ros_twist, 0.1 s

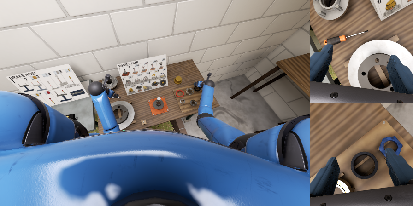R 667 -372 77, 56 -9 -82, -15 -99 0, 80. L 427 352 247, 40 15 -91, -29 -91 -28, 94. Base. Camera 89 5 897, 40 3 -92, 8 -100 0

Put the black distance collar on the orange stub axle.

right_twist: {linear: {x: 0.000, y: 0.002, z: -0.099}, angular: {x: 0.00, y: 0.00, z: 0.00}}
right_gripper: {position: 0.080}
left_twist: {linear: {x: 0.000, y: 0.000, z: 0.000}, angular: {x: 0.00, y: 0.00, z: 0.00}}
left_gripper: {position: 0.094}
cmd_vel: {linear: {x: 0.000, y: 0.000}, angular: {z: 0.00}}
